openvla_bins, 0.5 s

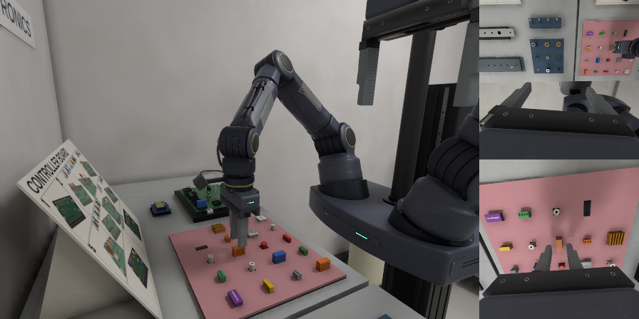R -2 181 590, 0 98 21, -44 -19 88, 29. L 198 -76 300, 0 98 21, -35 -20 91, 110. Base. Camera 347, 1 -98 -21

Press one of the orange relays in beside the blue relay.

128 140 131 128 128 128 66 128 128 128 128 128 128 255 128 128 128
